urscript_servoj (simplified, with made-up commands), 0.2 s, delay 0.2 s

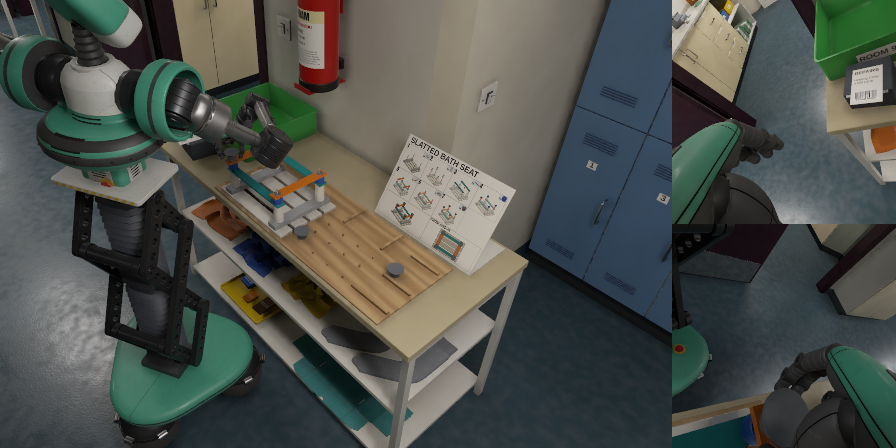R joints 38 37 -53 88 86 -77 -76, 400 -102 174, 1 0 -100, -33 94 -1, 47, tips 15 16 124, 23 78 125, 6 78 125, -10 40 66, -21 39 60. L joints 29 121 -54 138 58 -27 54, 329 378 331, 0 0 -100, -100 -1 0, 96, tips 15 12 123, 21 -106 124, 4 -106 125, -13 -107 122, -28 -104 102. Torso joints 420. Base. Camera -978 -984 1220, 72 26 -65, 35 -94 2
right: servoj([0.6616, 0.6518, -0.9304, 1.5402, 1.5069, -1.3374, -1.3283])
right: rq_move(130)
right: set_thumb([0.015, 0.016, 0.124])
right: set_index([0.023, 0.078, 0.125])
right: set_middle([0.006, 0.078, 0.125])
right: set_ring([-0.010, 0.040, 0.066])
right: set_little([-0.021, 0.039, 0.060])
left: servoj([0.4974, 2.1102, -0.9405, 2.4052, 1.0188, -0.4637, 0.9429])
left: rq_move(0)
left: set_thumb([0.015, 0.012, 0.123])
left: set_index([0.021, -0.106, 0.124])
left: set_middle([0.004, -0.106, 0.125])
left: set_ring([-0.013, -0.107, 0.122])
left: set_little([-0.028, -0.104, 0.102])
set_torso([0.420])
set_base([0.000, 0.000, 0.0000])

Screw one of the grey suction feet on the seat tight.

right: servoj([0.8209, 0.4896, -1.0383, 1.3023, 1.5429, -1.6597, -1.8136])
right: rq_move(129)
right: set_thumb([0.015, 0.015, 0.124])
right: set_ring([-0.010, 0.040, 0.065])
left: servoj([0.4996, 2.1122, -0.9416, 2.4090, 1.0169, -0.4643, 0.9457])
